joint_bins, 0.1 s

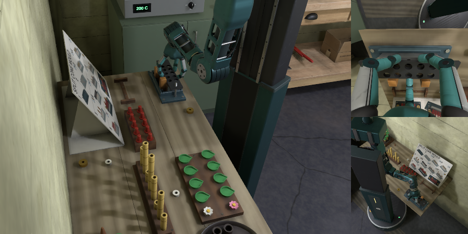R joints 106 4 95 -27 -69 -133, -56 -358 888, 1 -4 -100, 85 52 -1, 57, tips 0 -30 151, 26 15 151, -43 25 152. Torso joints 811. Base. Camera 910 544 1741, -57 -51 -64, -70 71 6

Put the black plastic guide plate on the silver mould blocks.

128 128 127 128 128 128 71 128 128 128 129 128 128 128 128 128 128 128 128 128
